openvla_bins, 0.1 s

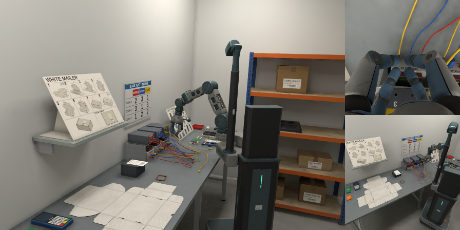R 19 150 2329, -17 96 23, -86 -3 -50, 18, tips 0 -18 157, 19 0 157, 0 19 158, -18 0 158. Base. Camera 731, 3 -98 -20

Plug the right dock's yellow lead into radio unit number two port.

134 124 110 129 111 127 29 128 128 128 128 128 128 128 128 128 128 128 128 128 128 128
